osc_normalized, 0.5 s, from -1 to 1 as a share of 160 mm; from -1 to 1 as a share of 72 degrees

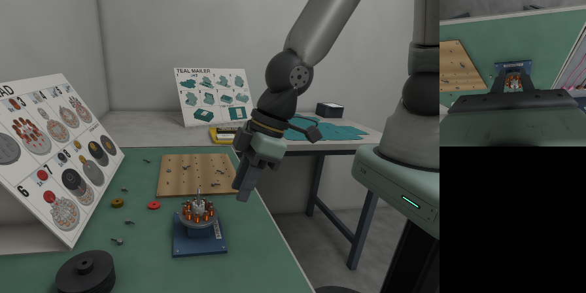R 483 78 894, 30 0 -96, -2 100 0, 32. Base. Camera 588 476 1133, -14 -93 -35, -99 14 4

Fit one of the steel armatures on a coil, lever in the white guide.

[0.062, -0.003, -0.109, -0.002, -0.090, -0.007, 0.42, 0.000, 0.000, 0.000]
